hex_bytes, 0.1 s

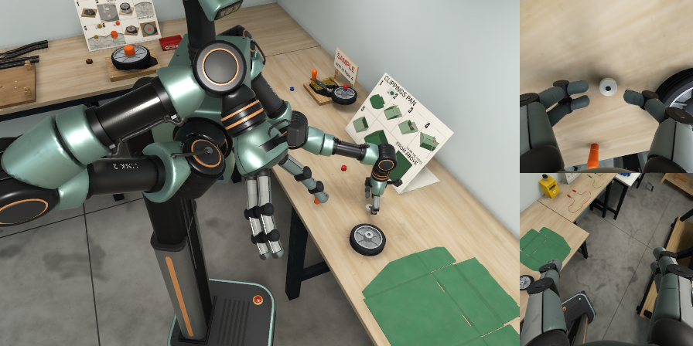R 52 463 362, 46 73 -50, -57 -19 -80, 126, tips 0 -75 146, 12 74 147, -12 74 147. L 404 1139 958, 0 100 0, -8 0 -100, 44, tips 0 31 129, 12 -30 131, -12 -30 131. Base. Camera 2032, 0 71 70, 100 0 0

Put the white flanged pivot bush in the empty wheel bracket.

8008008008008008000008008008008008008008008008007F2800849800800800BD68007F380080080D80080080D800800800800
